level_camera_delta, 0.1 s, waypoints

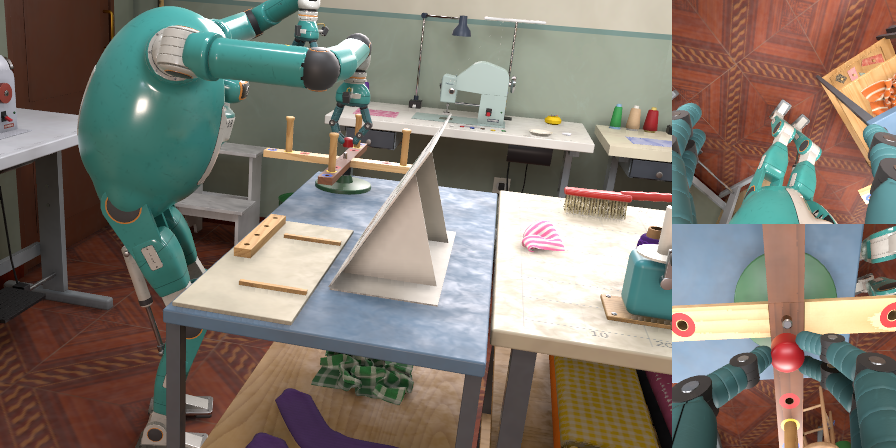R 62 376 1888, -1 100 -1, -98 -1 21, 18, tips 0 -17 144, 12 18 146, -12 19 146. L -79 248 2278, 0 100 1, 64 1 -77, 126, tips 0 75 145, 12 -74 147, -12 -74 147. Base. Camera 1325, 2 31 95, 100 -7 0

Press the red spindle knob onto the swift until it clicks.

R498502493500500500485t500510496i500494498m500489496 L500500500500501500500 B500500500
